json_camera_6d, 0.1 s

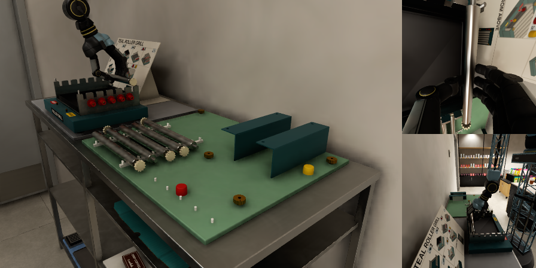R -350 -237 1261, 36 77 53, 70 -60 40, 20, tips 0 -23 175, 30 20 178, 0 20 178, -30 20 178. Base. Camera 384, 0 -93 -36
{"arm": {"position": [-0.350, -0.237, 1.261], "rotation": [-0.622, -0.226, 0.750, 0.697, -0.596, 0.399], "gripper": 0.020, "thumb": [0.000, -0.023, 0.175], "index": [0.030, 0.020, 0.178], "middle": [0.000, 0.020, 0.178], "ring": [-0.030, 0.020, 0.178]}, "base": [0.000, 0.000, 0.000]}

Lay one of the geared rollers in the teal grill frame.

{"arm": {"position": [-0.351, -0.228, 1.264], "rotation": [-0.622, -0.257, 0.740, 0.697, -0.611, 0.374], "gripper": 0.004, "thumb": [0.000, -0.010, 0.170], "index": [0.030, 0.012, 0.175], "middle": [0.000, 0.012, 0.175], "ring": [-0.030, 0.013, 0.175]}, "base": [0.000, 0.000, 0.000]}
